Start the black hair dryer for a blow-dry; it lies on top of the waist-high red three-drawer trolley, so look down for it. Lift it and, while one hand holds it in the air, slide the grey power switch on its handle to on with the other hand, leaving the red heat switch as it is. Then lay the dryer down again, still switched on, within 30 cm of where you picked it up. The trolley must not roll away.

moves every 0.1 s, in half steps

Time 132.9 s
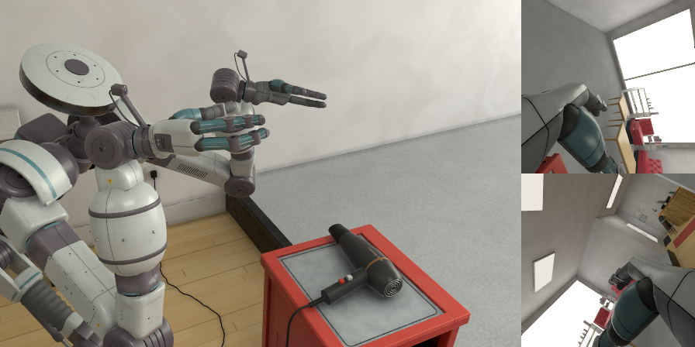C530 R493588449590485541539487409119t521486652i530630654m506630655e439713430 L538623576585491447449457425119t521514652i530370654m506370654e486721626

hold
R504508500496498502500 L505508491504502503500
R511518499488494503500 L511518477511506504500
R516532497478490506500 L518530460519512507500
R521542497472488507500 L524540448524516508500
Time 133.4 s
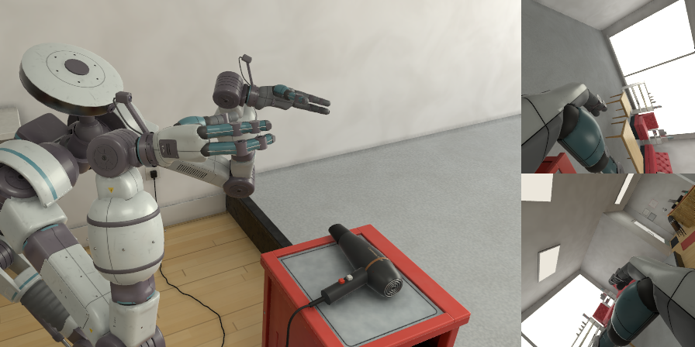C530 R495592449589491545543480412119t521486652i530630654m506630655e435716427 L540626572582498443447462425119t521514652i530370654m506370654e486721626

R522546496470486508500 L526544443525518510500e496500511
R523546498469486508500 L528546442526518512500
R523546498469486508500 L528544442528518511500
R523546498469486508500 L527546440528518511500
R526546499470484508500 L527546440528518511500e506488499
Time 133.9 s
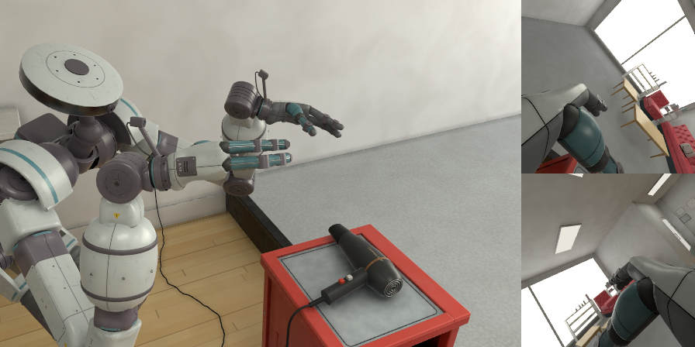C530 R501606449581515556557459429119t521486652i530630654m506630655e421721418 L548641554570524433437476426119t521514652i530370654m506370654e486721627

R524546499470484508500 L527544440528518511500e510486497
R524546499469486508500 L528544442525518510500e510484493
R524546499469486508500 L527544440525516510500
R525544501469486508500 L529544440528516511500
R527546500469486508500 L529544440528518511500
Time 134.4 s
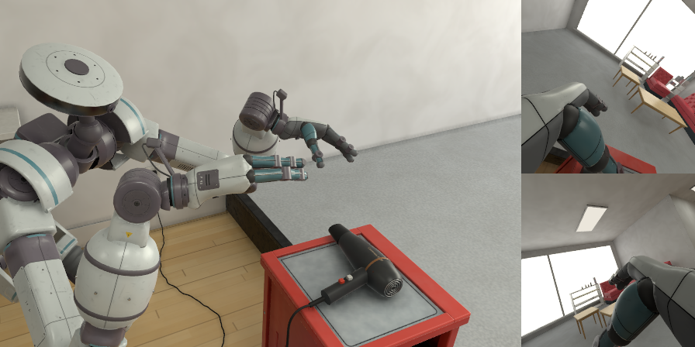C530 R508620450571538559569446451119t521486652i530630654m506630655e411720409 L555654537556547432428487432119t521514652i530370654m506370654e489717624

R525546501469486508500 L529544440526518512500
R525546501469486508500 L529546440525518510500e516478479
R525544501469486508500 L528544438527518509500
R526544503469486508500 L529544440527518509500
R526546503471486509500 L528544438528518511500
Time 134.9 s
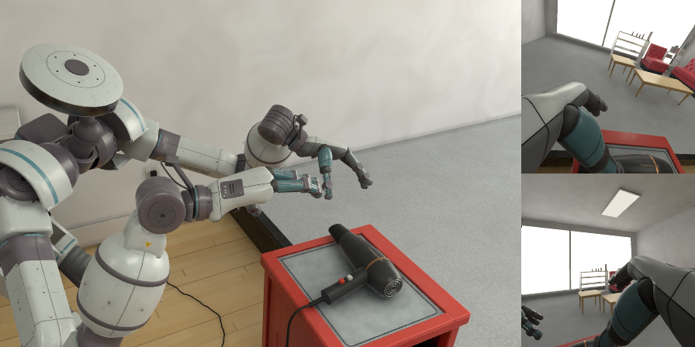C530 R514633450560560553578442478119t521486652i530630654m506630655e407715403 L562667521539569438418495443119t521514652i530370654m506370654e493711617

R526546503471486509500 L528544438526516512500
R524546504469486508500 L530544437525516510500
R524546504469486508500 L530544437527518509500e516470459
R523542502470488508500 L527542440525516510500e516468459
R520536504474488506500 L523536447521514507500
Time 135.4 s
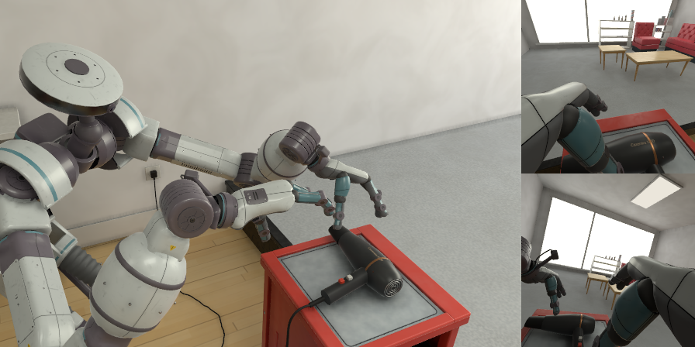C530 R520646450549578540584446504119t521486652i530630654m506630655e408709400 L569680505523585453410499455119t521514652i530370654m506370654e498703605

R517534503478490506500 L520532455519512507500
R514526502483492506500 L516526464513510505500
R508516503488496503500 L511516477508506503500
hold
hold
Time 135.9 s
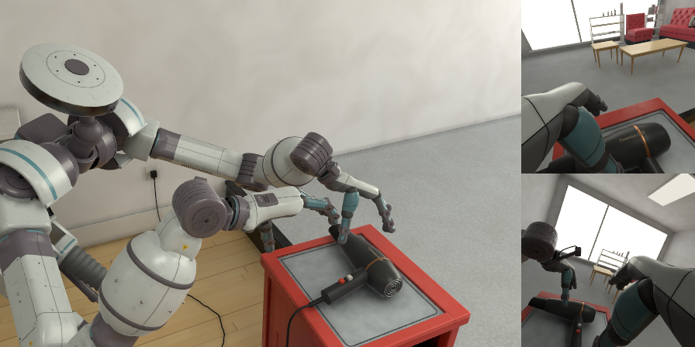C530 R523651450544583533585449514119t521486652i530630654m506630655e409706400 L572685498517590460408500461119t521514652i530370654m506370654e500700598

R500498500 L498498501
hold
R504508500496498502500 L503514492t500497501i500503501m500504500
R510520502488494503500 L505532482t500495501i500505501m500505500
R516528501482492504500 L508548474m500505500
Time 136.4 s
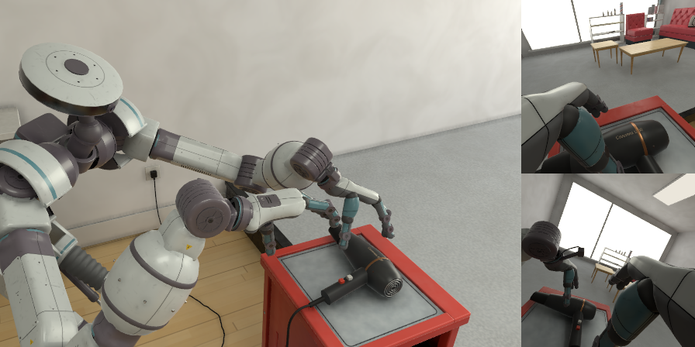C530 R524654450542586530585452519119t521486652i530630654m506630655e410706400 L572689496517590459408500461115t522510653i530375655m506374654e499702597

R518530500478490506500 L511556472t500496501i500505500m500505500e494518487
R516530501478490506500 L512554474t500494500i500505500m500505500
R514530502480492505500 L510546480i500504500m500505500
R512526503484492503500 L506536484t500496500i500504500m500505500
R512522501487494504500 L504526489t500496500i500504500m500505500
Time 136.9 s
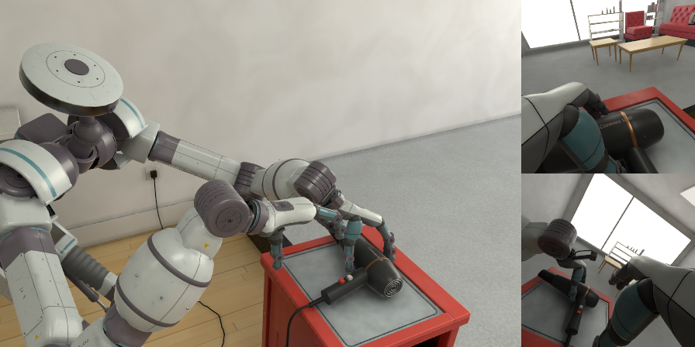C530 R528662450536592517585460534119t521486652i530630654m506630655e413702400 L575702490517590460408500461100t522503653i530382655m506382654e497707594

R507516501490496503500 L501514493t500495500i500504500m500505500
L501506497i500504500m500505500
Lt500496500i500504500m500505500
Lt500495500i500504500m500505500
Li500504500m500505500
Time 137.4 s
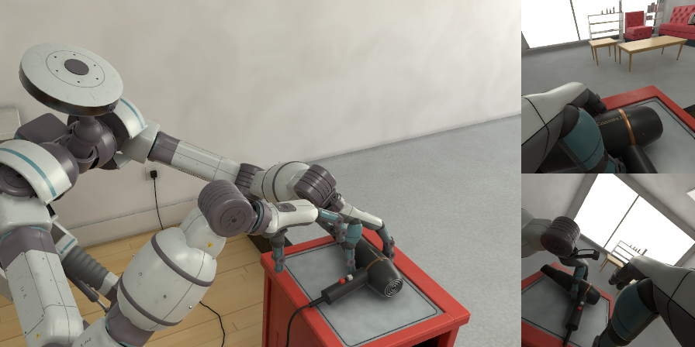C530 R528663450535593515585462536119t521486652i530630654m506630655e414702400 L575703489517590459408500461086t522495653i530389655m506390654e497708594

Lt500496500i500504500m500505500
Lt500495500i500504500m500505500
Li500504500m500505500
Rt509505502i500504498m500501500 Lt500496500i500499500m499500500
Rt546532501i502518492m500511498 Lt500498500i500501500m500501500
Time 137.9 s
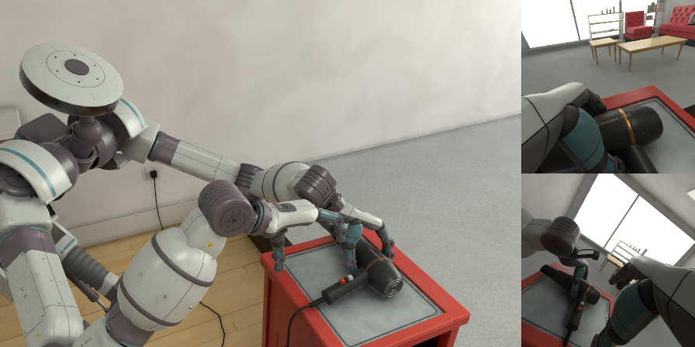C530 R528663450535593515585462536119t529490653i530632652m506631654e414702401 L575703489517590459408500461079t521491653i530391655m506394654e497708594

Rt571569484i504529484m500528494 Lt500497500i500502500
Rt560598459i506534476m500541485 Li500503500
Rt511603443i506530473m501543476 Lt500497500m500502500
Rt477574456i504519481m501523484
Rt478534479i501507493m500512489
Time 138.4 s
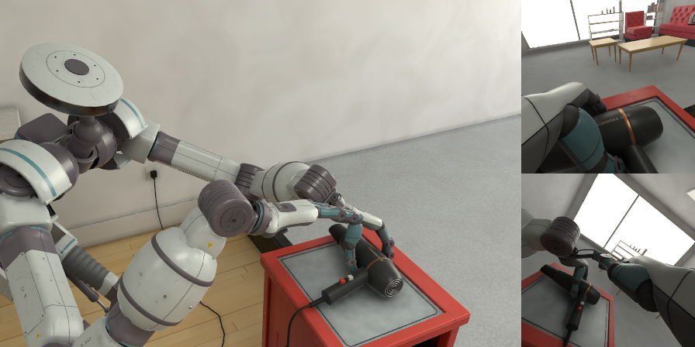C530 R528663450535593515585462536036t583621595i537672626m506684632e414702400 L575703489517590459408500461078t521491653i529392655m506394655e497708594

Rt488509496i499499501m500503497
Rt496490509i491471522m499476515
Rt490473515i489429532m499410522
Rt478457513i492405522m501378480
Rt464449499i497427506m503408444
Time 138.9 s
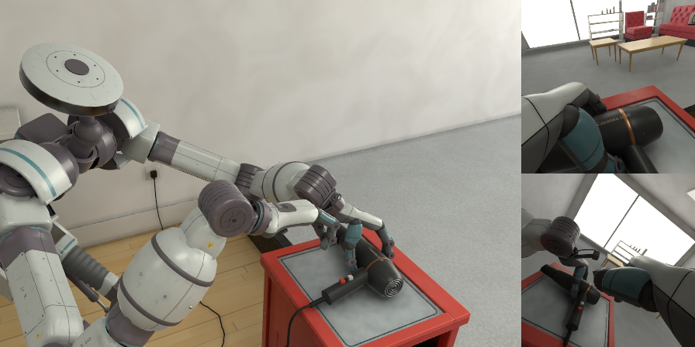C530 R528663450535593515585462536000t559591610i525587659m507571632e414702401 L575703489517590459408500461078t521491653i529392655m506394655e497708594

Rt467458494m502463447
Rt479477493
Rt489490494m501499494
Rt497498497
Rt497497497i501494499m500500499 Lt501482499i500512500m500507499
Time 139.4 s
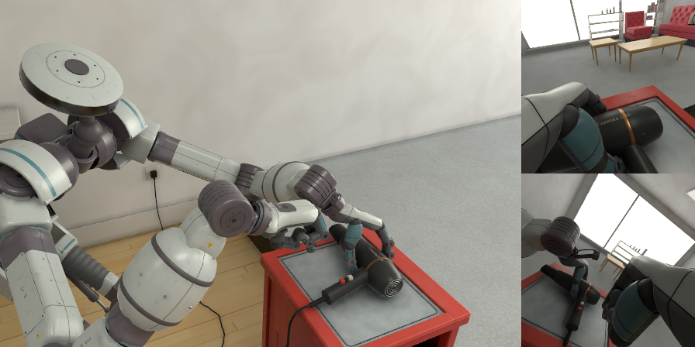C530 R528663450535593515585462536000t532557601i525566655m509555594e414702401 L575703489517590459408500461077t521491653i529392655m506394655e497708594

Rt498498498 Lt502467496i500522498m500512498
Ri500495499 Lt503460494i500526498m500514498
hold
Lt503459493i500527497m501515498
hold
L499498498
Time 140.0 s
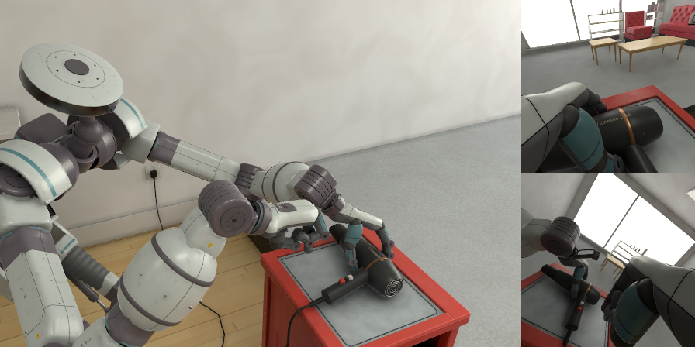C530 R528663450535593515585462536000t530555600i526560654m508555593e414702401 L575703489517590459408500461074t521489653i530394655m506396655e497708594

R511500508 L499486498
R527500520 L500468500
R545502534i500499500 L501444502e514466493
R558502543 L499422503500500500500e517452490
R562504546 L498412501e515452486
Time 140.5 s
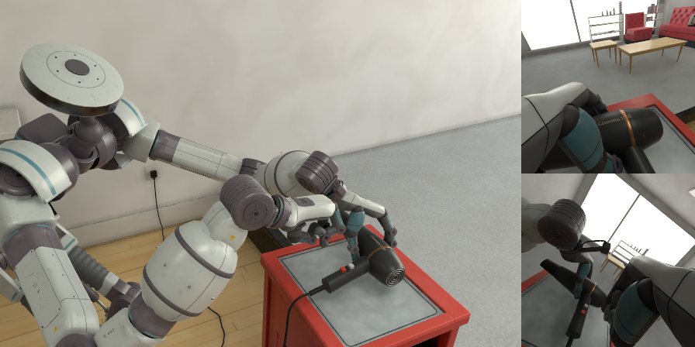C530 R539664458534593515585462536000t530555600i526560654m508555593e422701406 L575691489517590460408500461074t519489653i530394655m506396655e499702592

R558506543 L498418501e514456482
R551512537i500499500 L498436501e510466489
R542510533 L500452500t506459492m500516497e507472492
R533510526 L500468500
R523508520 L498484501498500501500
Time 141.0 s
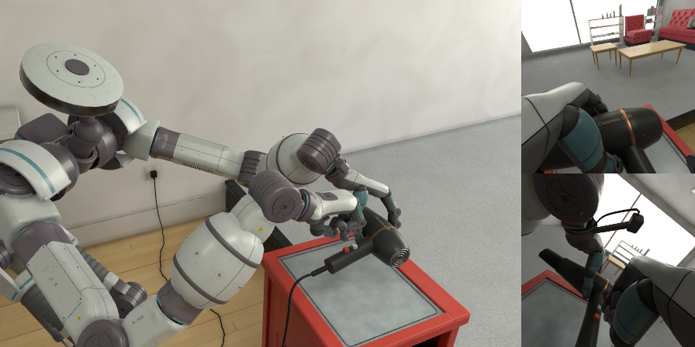C530 R551666466534593515585463536000t530554600i526560654m508555593e432699414 L575678489517590460408500461074t520489653i530394655m506396654e501693589

R514506511
hold
hold
Lt506459493
hold
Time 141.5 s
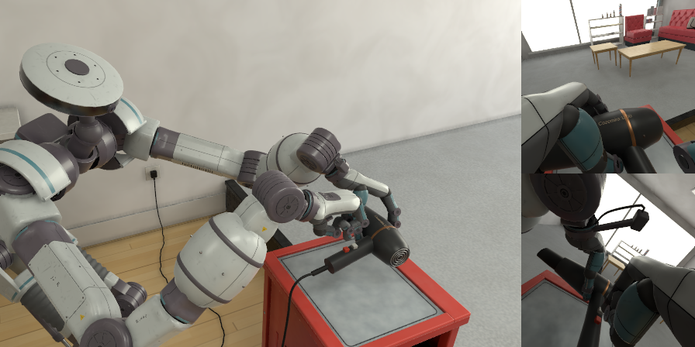C530 R553667467535593515585462536000t530554600i526560654m508555593e433700415 L575678489517590460408500461074t521489653i530394655m506396654e501693589

hold
hold
hold
hold
hold
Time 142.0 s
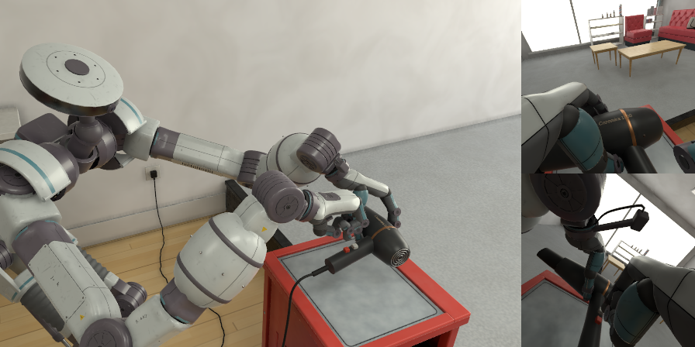C530 R553667467535593515585462536000t530554600i526560654m508555593e433700415 L575678489517590460408500461074t521489653i530394655m506396654e501693589

hold
hold
R503512496
R506524495
R508526498
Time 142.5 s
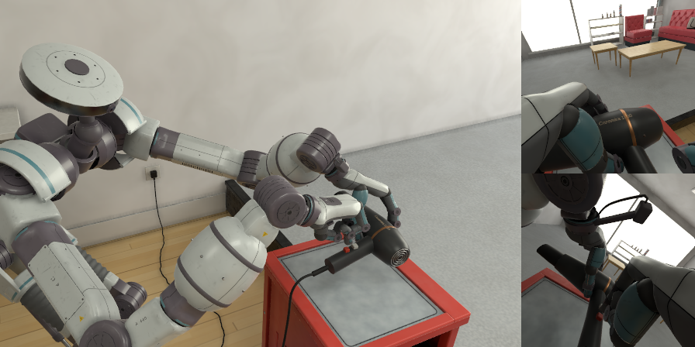C530 R554670466535593515585462536000t530554600i526560654m508555593e432701415 L575678489517590460408500461074t521489653i530394655m506396654e501693589

R508518503
R510508506
R510502506
R512500507
R514500506
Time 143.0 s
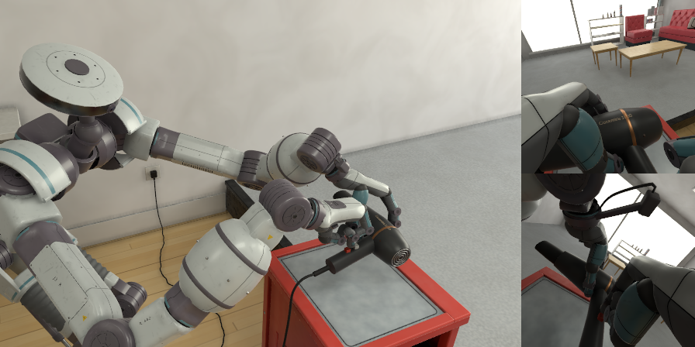C530 R556672468535593515585462536000t530554600i526556652m508555593e434702417 L575678490517590460408500461074t521489653i530394655m506396654e501693589

R515500508i499503501
R515502508
R514502511i499506502 Lt505460493i499528497
R513502509i499507502
Ri498509503
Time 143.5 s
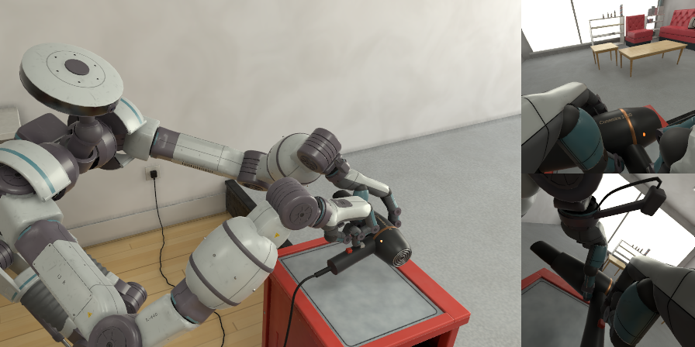C530 R560672469534593515585462536000t529553600i526556652m508555593e436701419 L575678490517590460408500460074t522488653i529393655m506396654e501693589

hold
Ri499508503
Ri498509503
R502502504i498510503
Ri498510503
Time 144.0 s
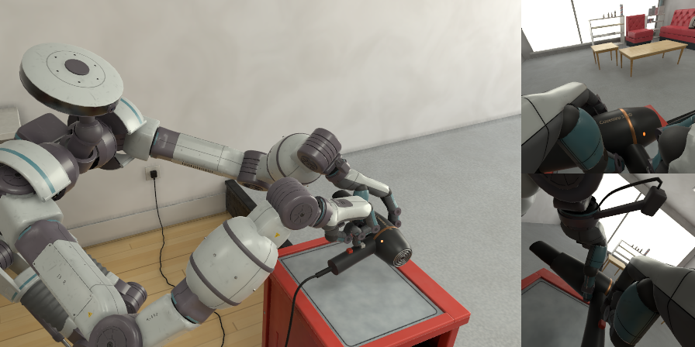C530 R560672469535593515585462536000t530554600i526556652m508555593e436701419 L575679490517590460408500460074t523488653i529393655m505396654e501693589

Ri498509503
Lt503460493
hold
Ri498511503
hold
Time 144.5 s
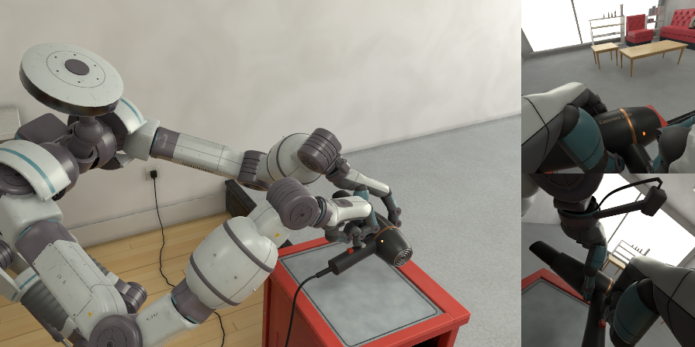C530 R560672469535593515585462536000t530554600i526558653m508555593e436701419 L576679490517590461408500460074t523488654i529392655m505395654e501693589

Ri498513504 Lt502461493m501516498
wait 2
Ri498513503
Lt501461492
R498498501 L493496495
R489490496i498513503 L493500495
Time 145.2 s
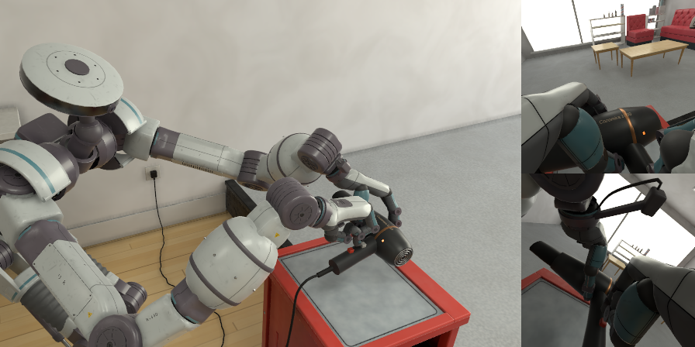C530 R559672469535593515585462536000t530554600i526559653m508555593e436701419 L576679490517590460408500460074t523488653i529392655m505395654e501693589

R474480488 L494516496496502500500t500461492i501530496
R459472480i498512503 L496534500493502499500
R442470468i500500501 L497552504492502497500
R430470456i501494498 L497562504491502495500i499527497e484550527
R423470446i501492498 L498564501492500497500e484548527
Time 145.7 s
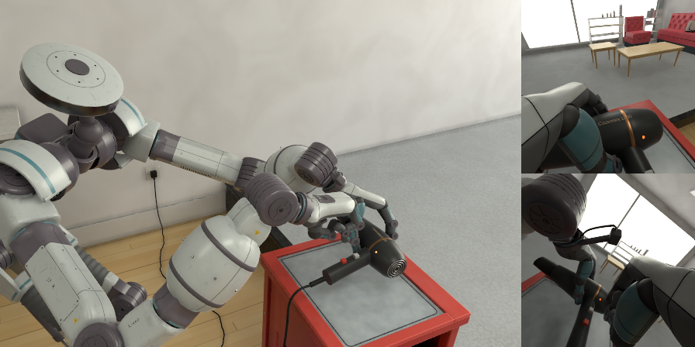C530 R547666462535592515585462536000t530555600i525564655m508555593e429700412 L575689489519588456408500461074t519489653i530394655m506396654e499702593

R423474442i501495499 L498556501493500499500e485540520
R429478445 L498546501t506459493e488530512
R439480452499500503500 L498536501
R450486462 L498524501
R462488467 L499514503
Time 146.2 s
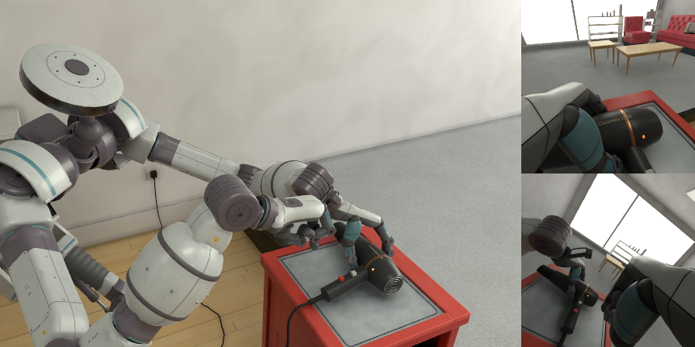C530 R530660449535593514585462536000t530555600i526560654m508555593e416700401 L575702489519586454408500461074t519489653i529394655m506396654e496710596

R475494481 L499504503
R489496492
L500498500
hold
hold
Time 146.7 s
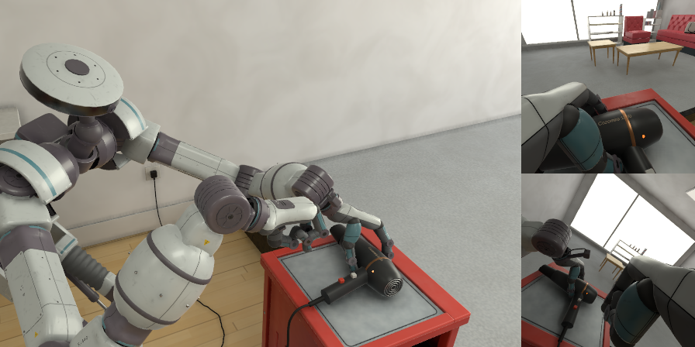C530 R527659447534593514585463536000t530555600i526560654m508555593e413699400 L575703489519586454408500461074t520489653i529394655m506396654e495711596

hold
Lt506459493
hold
L498500501500500500500t503475498i500516499m500509499
L498502501t500496500i500503500m500501500
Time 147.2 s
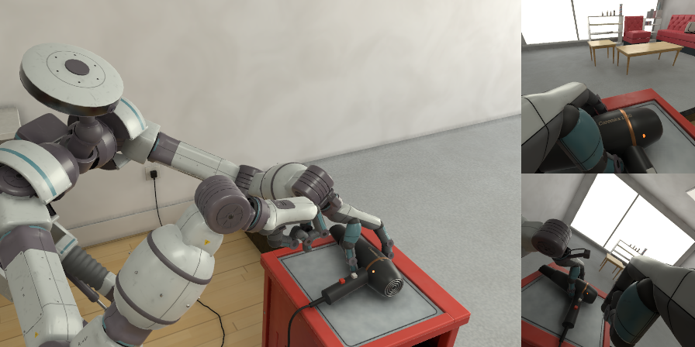C530 R527659447534593514586463536000t530555600i526560654m508555593e414699400 L575703489519587454408500461074t521489653i529394655m506396654e495711596

Lt499500500i500499500m500499500
L499498503t499500500
L499496503t499500500i500499500m500499500
L499496503m500499500
L497494504t500503500i500496500m500496500
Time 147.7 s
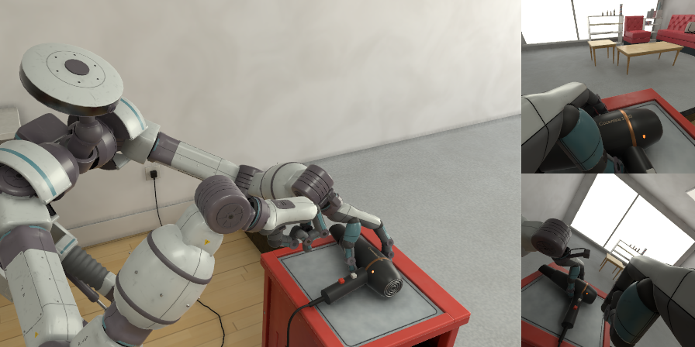C530 R527659447534593514585463536000t530555600i526560654m508555593e414699400 L575703490519586454408500461079t520492653i529392655m506394654e495711596

L497492504t500508500i500492500m500492500
L496488506t501509500i500489500m500490500
L495478513t501508500i500490500m500490500
L493462521t501507500i500492500m500490500
L487444528t501508500i500491499m500490500e511474519
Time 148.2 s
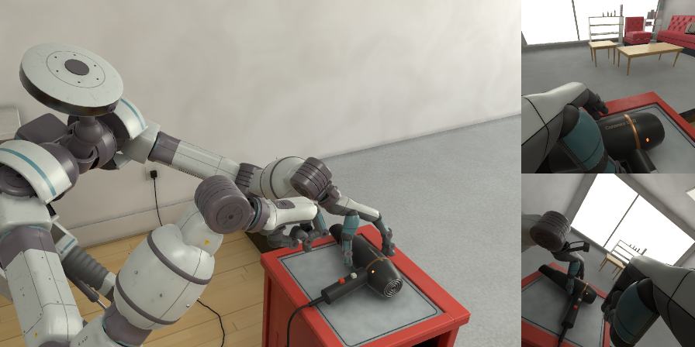C530 R527659447534593514585463536000t530555600i526560654m508555593e414699400 L574698493519586454408500461105t521504653i530377655m506380655e496709598

L483430535t501509499m500490500e513468523
L484422541t500507499e512466521
L483426539t500504499e511466519
L485436534
L490454525
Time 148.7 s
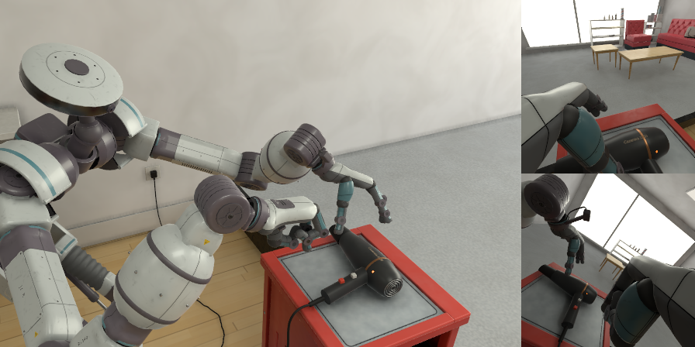C530 R527659447534593514585463536000t530555600i526560654m508555593e414699400 L569679503519586453408500461119t521514652i530370654m505370655e499701603

L495476513
L499494503
hold
hold
hold
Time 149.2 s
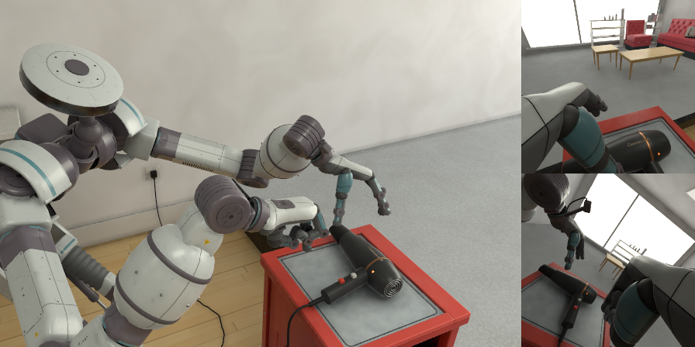C530 R527659447534593514585463536000t530555600i526560654m508555593e414699400 L569676504519586454408500461119t521514652i530370654m505370655e500699604

hold
hold
hold
hold
hold
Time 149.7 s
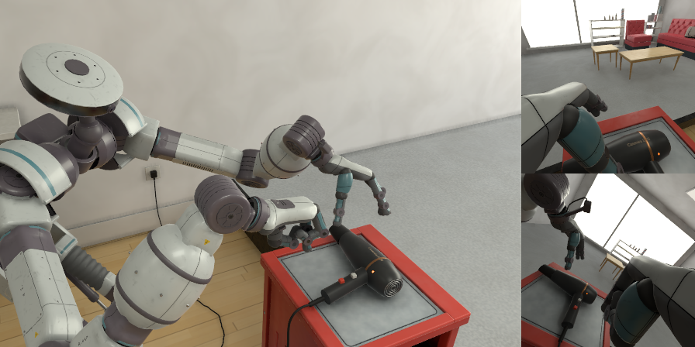C530 R527659447534593514585463536000t530555600i526560654m508555593e414699400 L569676504519586454408500461119t521514652i530370654m505370655e500699604

hold
hold
hold
hold
hold
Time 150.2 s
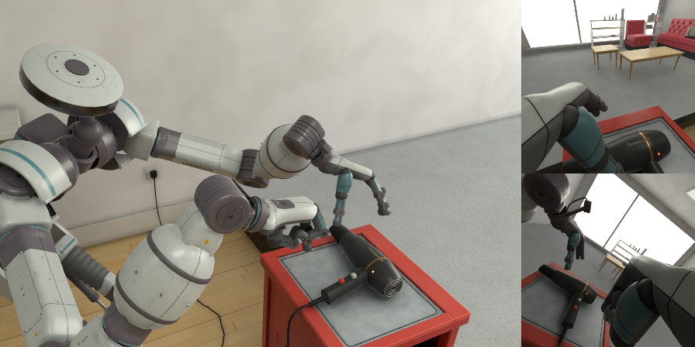C530 R527659447534593514585463536000t530555600i526560654m508555593e414699400 L569676504519586454408500461119t521514652i530370654m505370655e500699604

done
